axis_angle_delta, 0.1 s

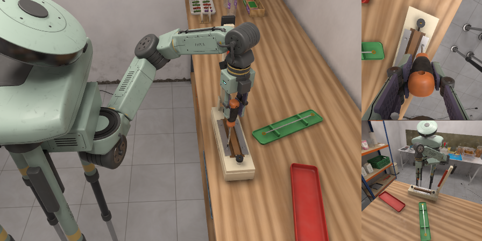R 627 79 243, 0 0 -100, -92 -39 0, 31. Base. Camera 443 -657 889, 2 73 -68, 100 -4 -1

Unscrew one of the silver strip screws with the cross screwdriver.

position: -0.1 -0.1 0.0; rotation: 0.00 0.00 -1.00 27.8; gripper: 2.2
base: 0.0 0.0 0.0
